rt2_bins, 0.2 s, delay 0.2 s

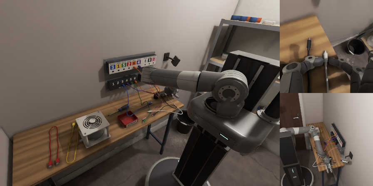R -248 -559 826, -25 -50 -83, -90 45 0, 14, tips 0 -20 157, 30 124 157, 0 17 160, -30 121 160. Base. Camera 655 163 1562, -52 -66 -55, -81 58 7

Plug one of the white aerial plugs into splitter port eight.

0 128 128 128 128 128 128 248 128 129 129 128 128 128 128 129 128 128 128 128 128 128 128
